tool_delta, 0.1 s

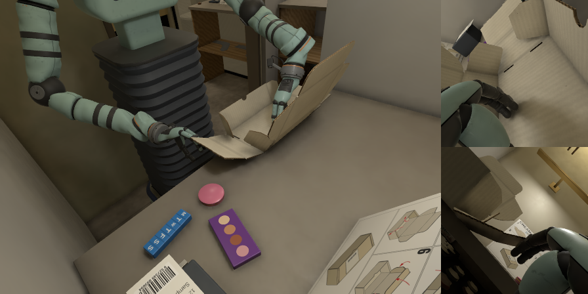R -121 447 526, 62 62 -49, 52 -79 -33, 63, tips 13 1 104, 18 77 106, 4 77 105. L 124 432 629, 0 100 -1, 45 1 89, 61, tips 12 -2 104, 17 -76 105, 3 -75 105. Base. Camera 1286, -8 63 77, 99 12 0

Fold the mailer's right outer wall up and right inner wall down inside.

R509526482502508505501t500500500i500500500m500501500 L501502510499501500501t501500500i500499500m500498501 B500500500
